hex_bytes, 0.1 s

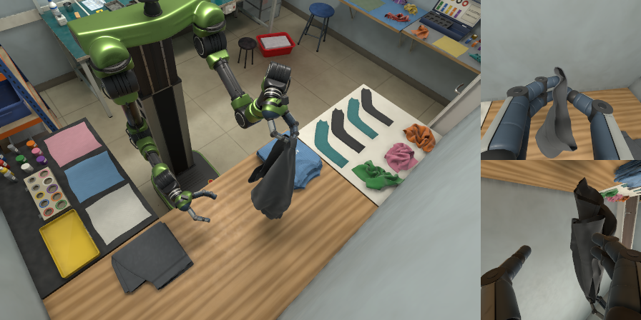R -61 1094 443, 97 18 -19, 19 0 98, 94, tips 0 -56 146, 12 55 147, -12 55 147. L 208 686 524, 45 40 -80, -87 0 -49, 0, tips 0 3 141, 12 -9 145, -12 -9 145. Base. Camera 2160, 6 84 54, 100 -7 0

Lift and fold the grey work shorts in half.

80080080080080080040F800800800800800800800800800800800800800800800FFF800800800800800800800800800800800800
